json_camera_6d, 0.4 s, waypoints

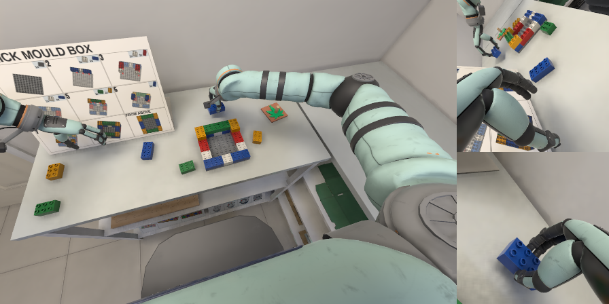R -47 -176 644, -4 48 88, -40 -81 43, 26, tips 13 22 104, 19 60 105, 5 60 105. L -422 -25 501, -4 48 87, -95 24 -18, 62, tips 13 -2 104, 20 -77 105, 6 -77 105. Base. Head -15 53. Camera 529, 4 -48 -87
{"right": {"position": [-0.047, -0.176, 0.644], "rotation": [-0.917, 0.330, -0.222, -0.396, -0.812, 0.429], "gripper": 0.026, "thumb": [0.013, 0.022, 0.104], "index": [0.019, 0.060, 0.105], "middle": [0.005, 0.060, 0.105]}, "left": {"position": [-0.422, -0.025, 0.501], "rotation": [0.298, 0.841, -0.452, -0.954, 0.244, -0.176], "gripper": 0.062, "thumb": [0.013, -0.002, 0.104], "index": [0.020, -0.077, 0.105], "middle": [0.006, -0.077, 0.105]}, "base": [0.000, 0.000, 0.000], "head": [-0.270, 0.919]}

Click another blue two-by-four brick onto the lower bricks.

{"right": {"position": [-0.050, -0.167, 0.607], "rotation": [-0.760, 0.554, -0.341, -0.649, -0.681, 0.340], "gripper": 0.011, "thumb": [0.016, 0.049, 0.093], "index": [0.018, 0.044, 0.101], "middle": [0.004, 0.044, 0.099]}, "left": {"position": [-0.422, -0.025, 0.501], "rotation": [0.298, 0.841, -0.451, -0.954, 0.243, -0.177], "gripper": 0.062, "thumb": [0.012, -0.002, 0.104], "index": [0.020, -0.077, 0.105], "middle": [0.006, -0.077, 0.105]}, "base": [0.000, 0.000, 0.000], "head": [-0.270, 0.919]}
